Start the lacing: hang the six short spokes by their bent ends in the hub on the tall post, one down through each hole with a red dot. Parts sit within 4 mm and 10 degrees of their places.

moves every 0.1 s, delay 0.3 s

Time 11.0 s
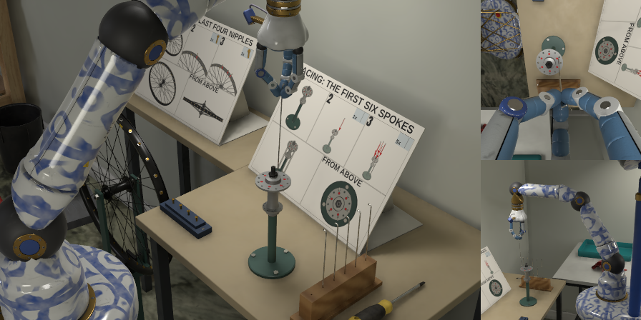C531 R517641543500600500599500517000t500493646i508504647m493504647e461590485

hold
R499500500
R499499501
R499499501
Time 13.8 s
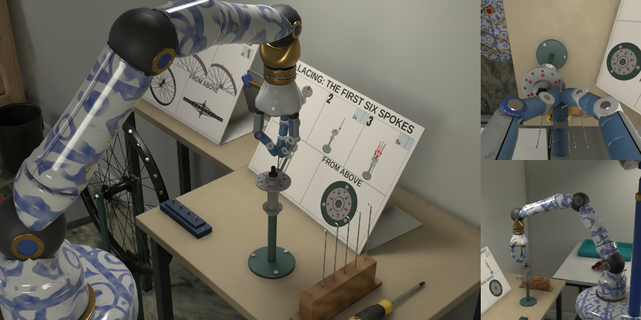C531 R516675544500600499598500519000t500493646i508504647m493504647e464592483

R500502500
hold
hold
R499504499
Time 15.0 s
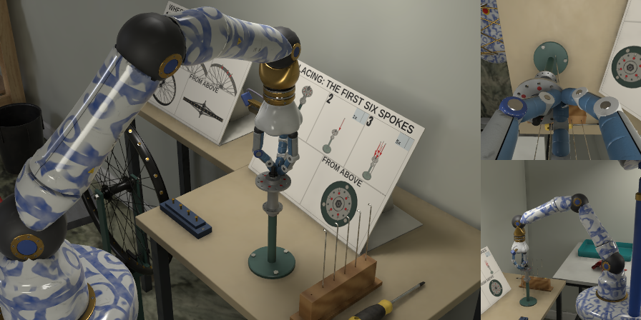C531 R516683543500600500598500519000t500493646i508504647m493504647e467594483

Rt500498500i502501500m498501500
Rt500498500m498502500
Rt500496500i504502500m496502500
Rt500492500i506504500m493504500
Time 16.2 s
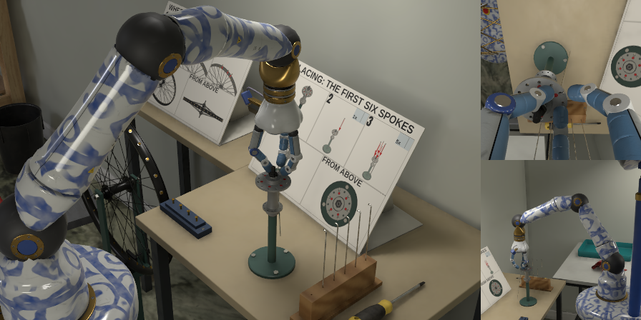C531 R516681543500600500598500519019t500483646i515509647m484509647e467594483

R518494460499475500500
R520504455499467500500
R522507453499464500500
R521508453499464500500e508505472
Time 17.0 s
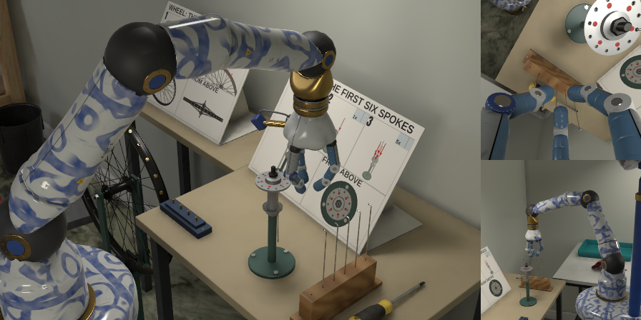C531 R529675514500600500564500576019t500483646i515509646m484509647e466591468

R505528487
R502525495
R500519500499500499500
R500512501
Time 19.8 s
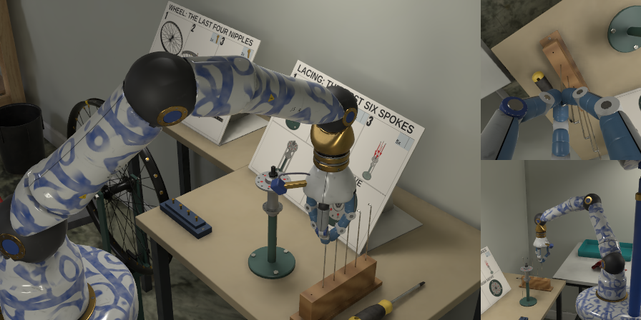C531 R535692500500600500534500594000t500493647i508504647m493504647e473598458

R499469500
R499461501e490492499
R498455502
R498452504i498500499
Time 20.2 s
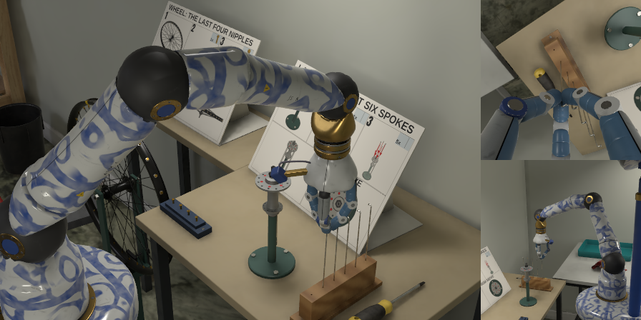C531 R535684500500600500534500594000t500493647i508504647m493504646e471596458

R495452509
R492453513
R488455518i499499499
R486457522
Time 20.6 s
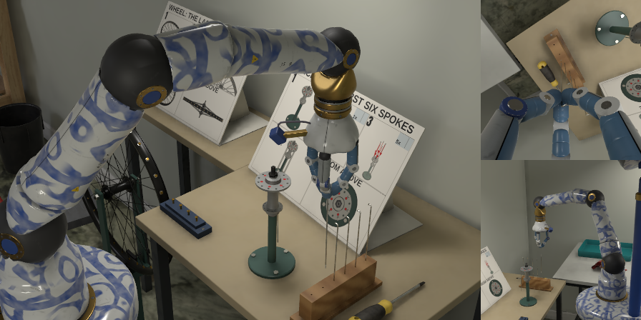C531 R535665501501600500534500594000t500493647i508505647m493504646e466592459

R483461527
R481464530
R479467533
R478469536e501501517
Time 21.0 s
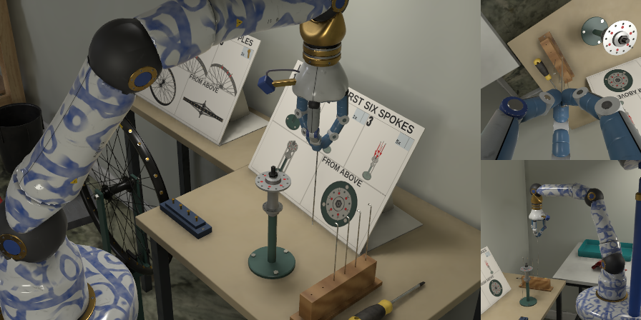C531 R530646509501600500534500594000t500493647i508504646m493504646e462589464

R477476536
R478483535
R479493533
R481502530501500501500
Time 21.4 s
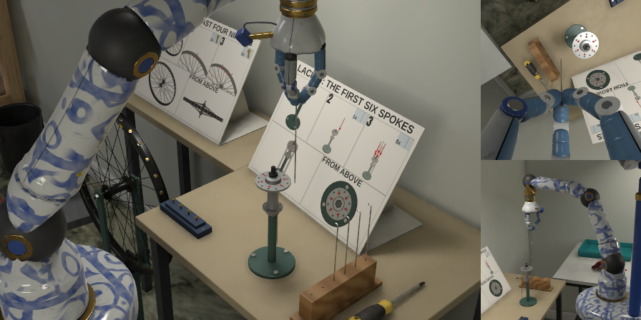C531 R522634522501600500534500594000t500493647i508504646m493504646e460588471

R485511525
R489516519m501499500
R493518512
R495517507
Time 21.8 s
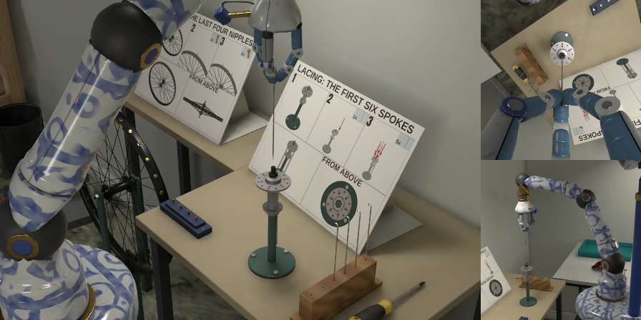C531 R512630537500600500534500594000t500493647i508504646m493504646e460588478

R498513503
R499508501
hold
R500501500
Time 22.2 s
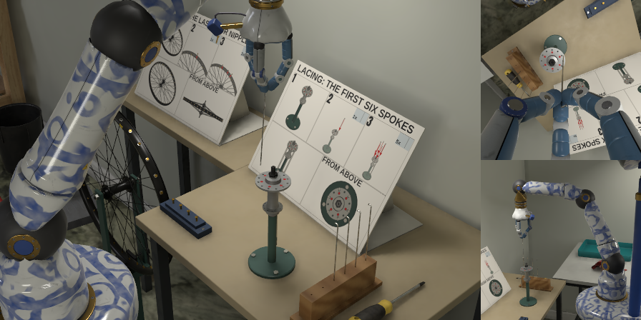C531 R509638542500600500534500594000t500493647i508504646m493504647e459588479

hold
hold
hold
R501501500
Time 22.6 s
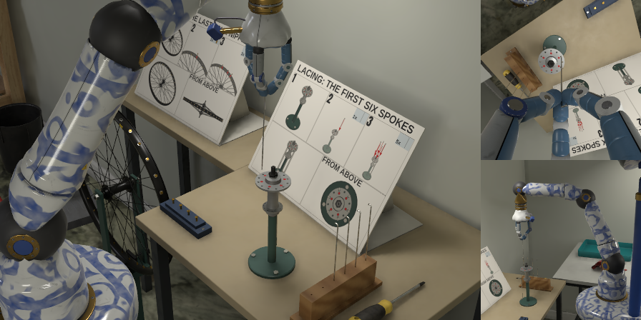C531 R509639542500600500534500594000t500493647i508504646m493504647e459588479

R501502500
R501503500i499500500
R501503499m502499499
R501504499
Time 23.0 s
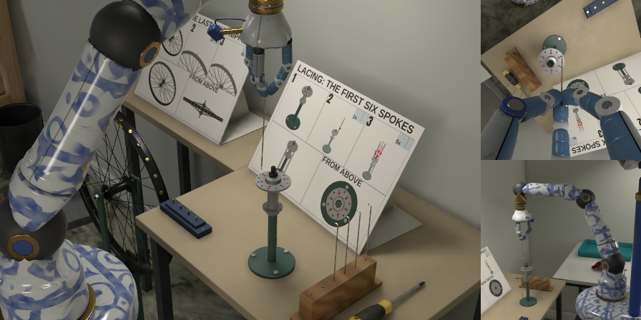C531 R510640542500600500534500594000t500493647i508504646m493504647e459588479

hold
Rm501500499
hold
hold
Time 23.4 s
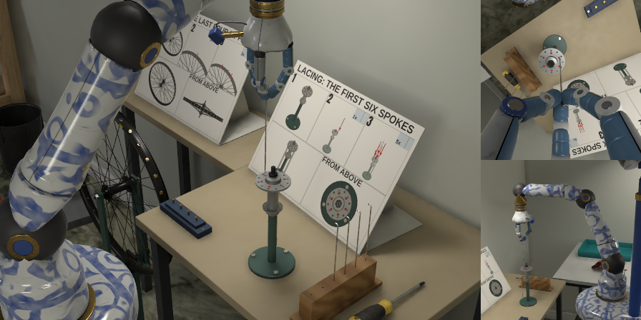C531 R510641542500600500534500594000t500493647i508505647m493504647e460588479

Ri499499499
R499500501
hold
hold
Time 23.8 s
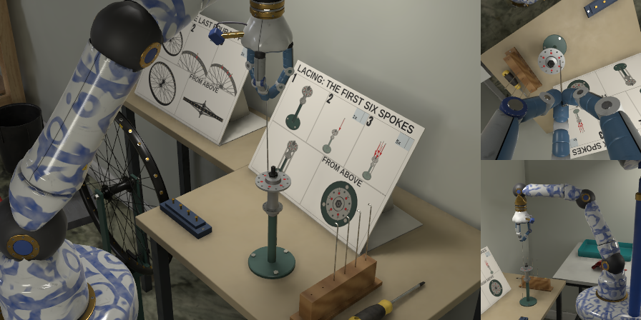C531 R510641542500600500534500594001t500493646i508505647m493504646e460588479

R499499500
hold
hold
hold
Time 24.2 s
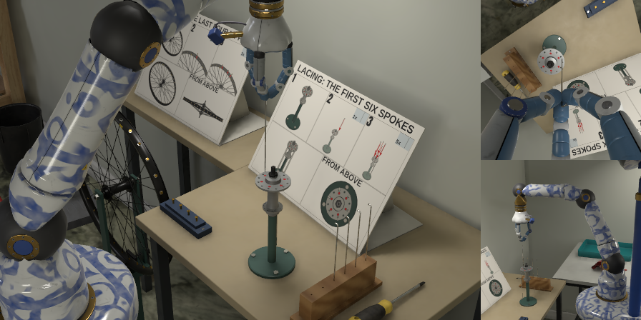C531 R510641542500600500534500594000t500493646i508505646m493504646e459588479

R499500499
R498500499
hold
R499500499
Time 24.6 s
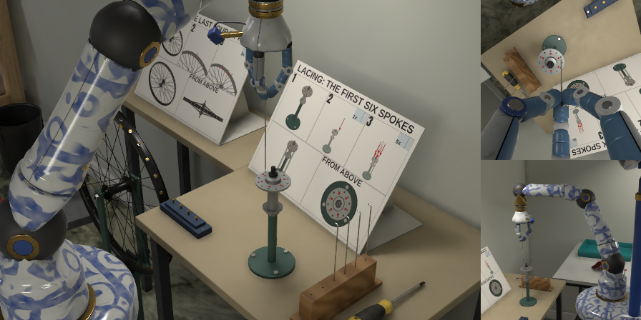C531 R510641542500600500534500594000t500493646i508505646m493504646e459588479

R499500499
R498499499
hold
hold
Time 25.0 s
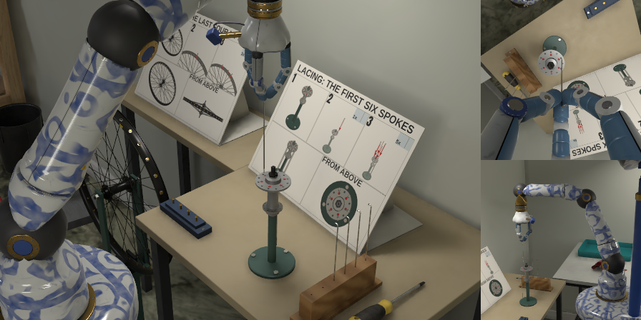C531 R509641542500600500534500594000t500493646i508505646m493504646e459587478

hold
R501502500
R501503500
R501505500
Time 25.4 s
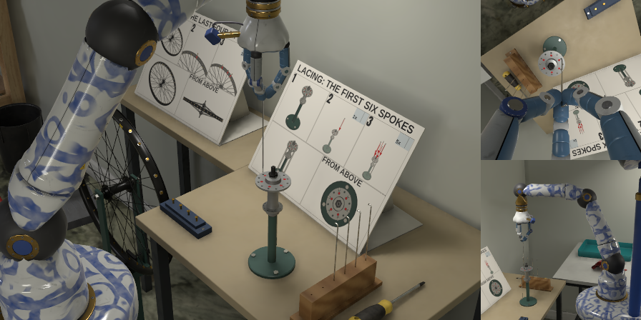C531 R508641542500600500534500594000t500493646i508505646m493504646e458587478

R500505500
hold
R500501500
hold
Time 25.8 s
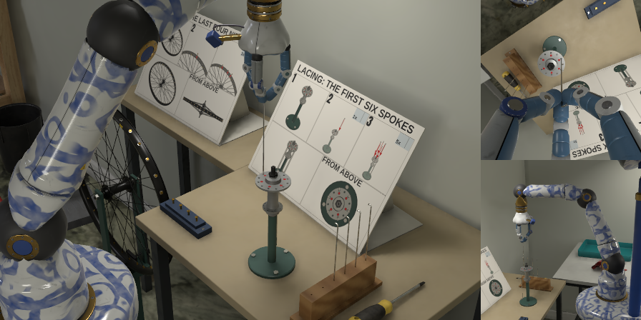C531 R509643542500600500534500594000t500493646i508505646m493504646e458587478

hold
R500514500
R500529500e504502495
R500541500e507504495
R500547501e508505496
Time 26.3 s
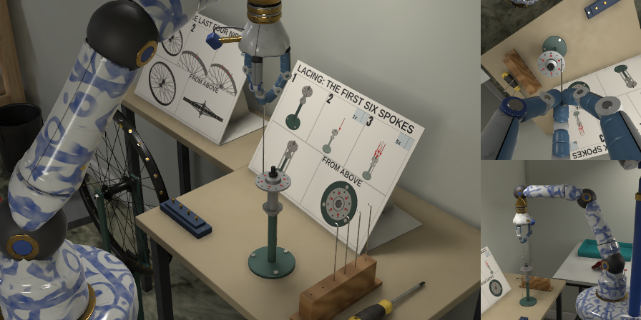C531 R509644542500600500534500594000t500493646i508505646m493504646e458587478

R500551501
R500550501m501499500
R500544500
R500536500
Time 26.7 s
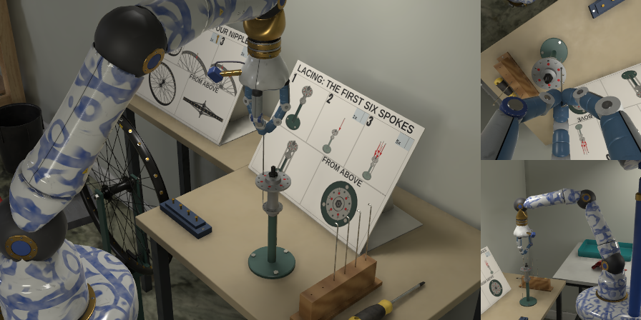C531 R509659542500600500534500594000t500493646i508504646m493504646e461589476

R500525500t500501499
R500517500
R499508500
R500502500t500501500i498500499
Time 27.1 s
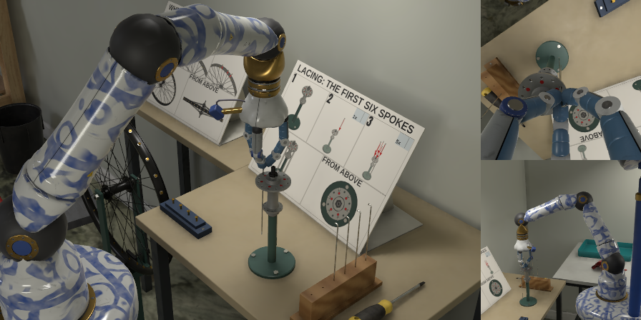C531 R509679542499600500534500594000t500493646i508504646m493504647e466592477

hold
hold
Ri499499500
Rm502500499
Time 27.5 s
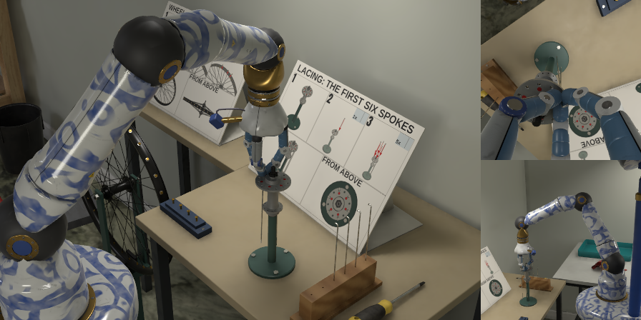C531 R509683542500600500534500594000t500493646i508505646m493504647e467593478

Ri499500500m501500500
Rt500499500i500500499m500499500
Ri501501499m499500500
Rt500498500m498501500
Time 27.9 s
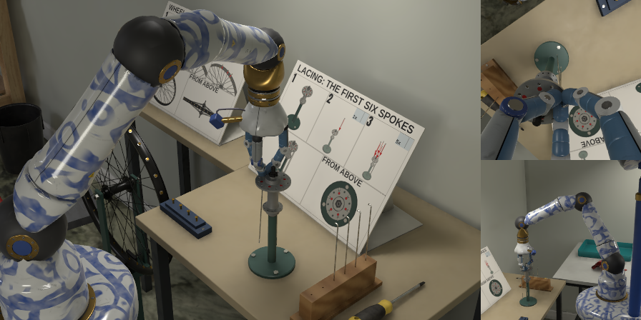C531 R509683542500600500534500594000t500493646i508505647m493504647e467593478

Rt500498500i502501500m497502500
Rt500495500i504502501m495503500
Rt500492500i507504501m494504500
hold
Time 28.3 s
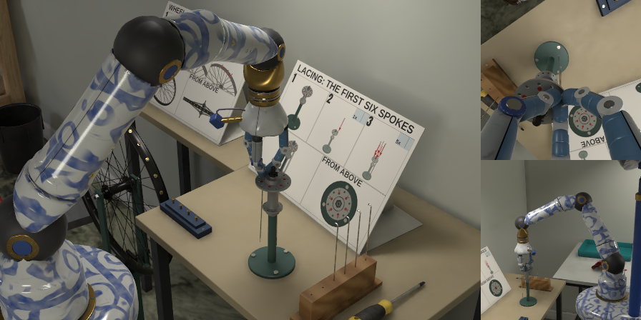C531 R509683542500600500534500594003t500491647i509505646m491505647e467593478

Ri503501500m497502500
Ri501500500
R500493500
R500482500
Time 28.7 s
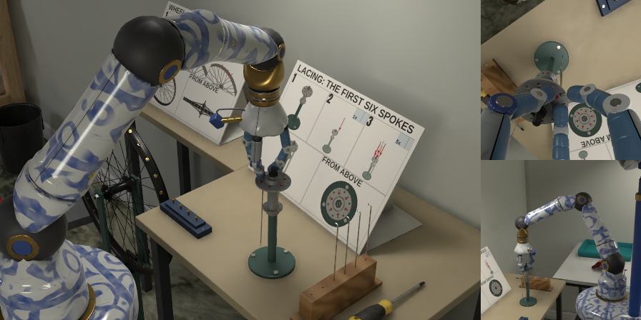C531 R509683542500600500534500594018t500484647i515509647m486508647e467593478

R505475494
R514474483e496496489
R524482473e501499485
R531495465e506503483
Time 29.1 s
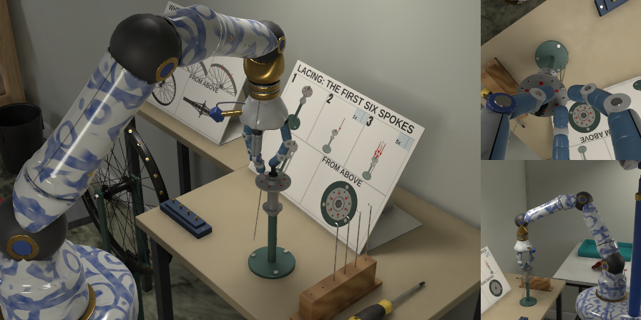C531 R509678542500600500534500594019t500483647i515509647m485509647e466592477

R534504462e509506483
R535507460e510507483
R534507461e511508484
R534508461499500499500e512510485
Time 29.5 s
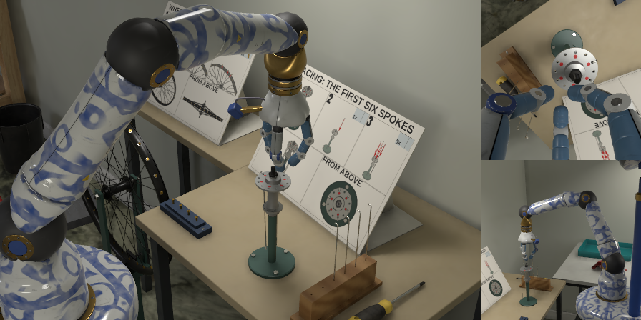C531 R519673530500600501534500594019t500483647i515509647m485509647e466591472

R532513464
R528520468
R519525478
R510527489
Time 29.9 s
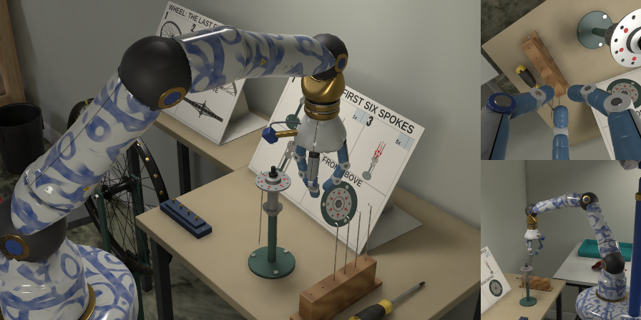C531 R534676513500600500534500594019t500483647i515509647m485509647e471595465

R503525496
R500520500
R500512500
R500505500
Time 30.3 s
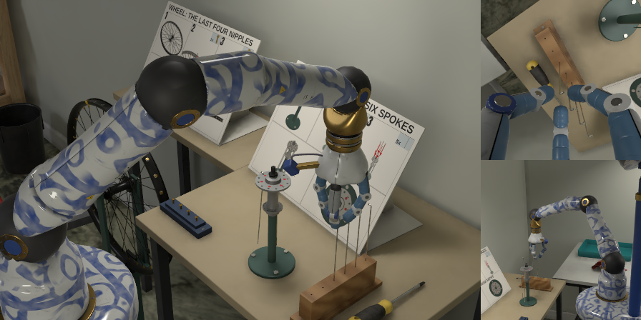C531 R541686505500600500534500594019t500483647i515509647m485509647e476600461

hold
hold
hold
hold
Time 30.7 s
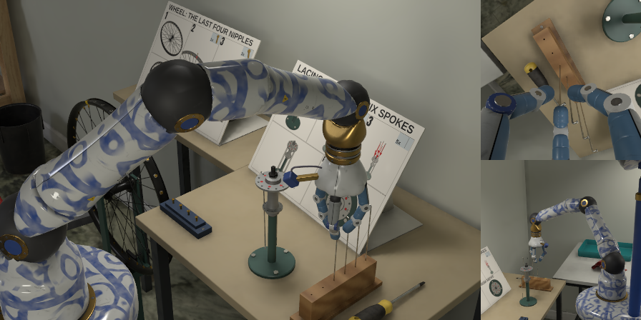C531 R541692505500600500534500594019t500483647i515509647m485509647e478602461

hold
hold
Rt500505500i496498500m505497500
R501500499
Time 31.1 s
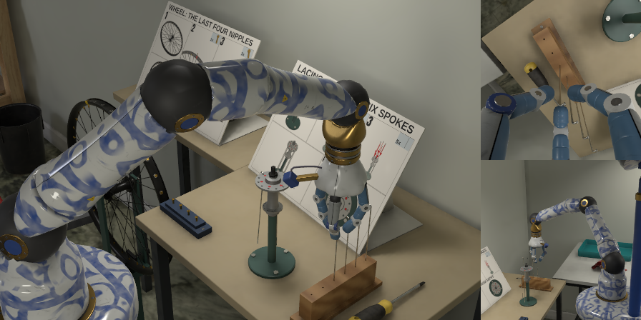C531 R541692505500600500534500594019t500483647i515509647m485509647e477602461

Rt500505500i496497500m505497500
R500500499t500505500i495497500m505497499
Rt500505500i495497500m505497500
Rt500505500i495497500m505497500
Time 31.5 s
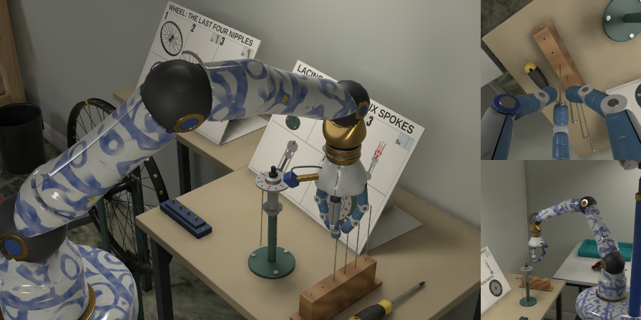C531 R541692505500600500534500594011t500487647i512507647m489506647e477602461

R500499500t500505500i495497500m505497500
Rt500501499i498499498m502499498
Ri498499498
hold
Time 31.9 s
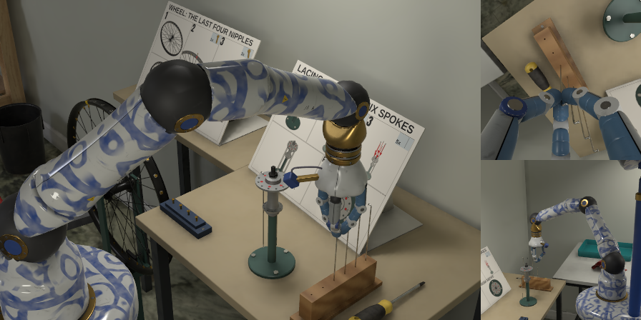C531 R541692505500600500534500594000t500492647i508504647m493504648e477602461

hold
hold
Rm501499500
hold
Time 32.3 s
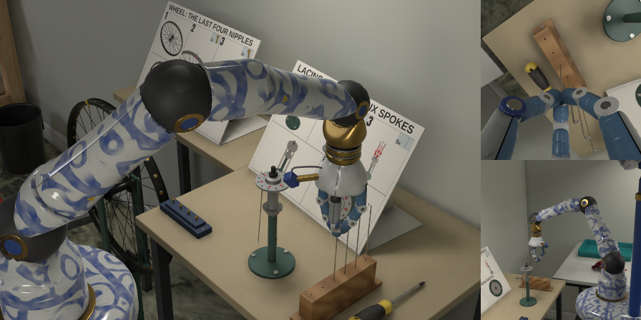C531 R541691505500600500534500594000t500492646i508504647m493504646e477602461

R500499500
R500496500
R500491500
R500483500500499500500
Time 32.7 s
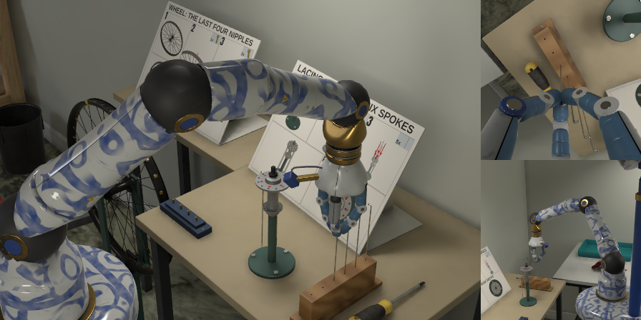C531 R541691505500600500534500594000t500492646i507504647m493504647e477602461

R499475500500498500500i499499499
R499466500500496500500e493493498
R498458501500493500500e492493498
R496453503500488501500
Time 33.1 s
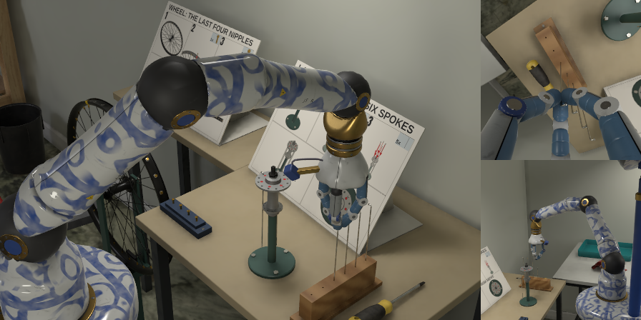C531 R541686505500600500533500594000t500492646i507504647m493504647e476601461

R493450506500485501500
R489451510500481500500
R484455514499478500500
R478459519499476500500
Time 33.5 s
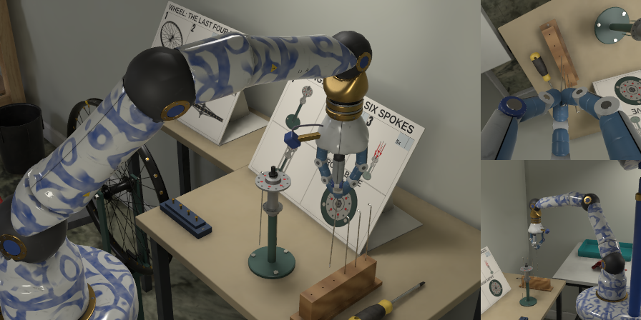C531 R540668506500600500521500598000t500492646i508504646m493504647e472597461

R474463524499476501500m502500499
R470468527500476501500
R467473531500476501500
R465480531500477500500m501499499e491494507
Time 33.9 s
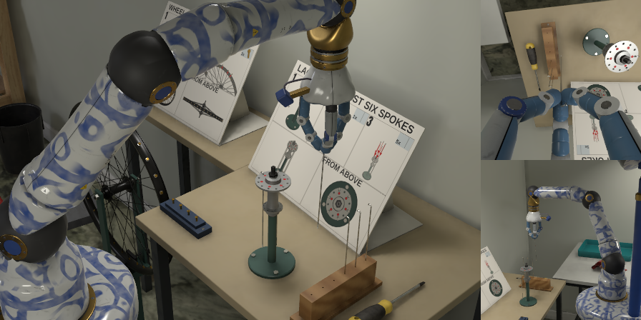C531 R532649512501600500489500599000t500492646i508504646m493504647e467593464

R466486530500478500500e493495506
R470493527500481501500i498500499
R474498524500485501500
R480501519500489500500
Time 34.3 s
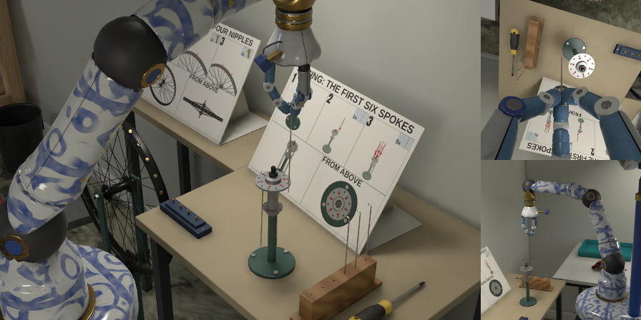C531 R519639525501600500456500590000t500492646i508504647m493504647e462589467

R486503513500493500500i499499500
R492504507500496501500
R495503504501498501500
hold
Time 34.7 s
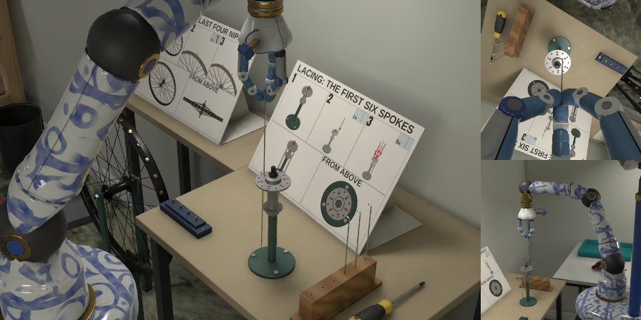C531 R509638534501600500438501579000t500492646i507504646m493504647e460588470

R500500500
R501500500500500500500
hold
hold
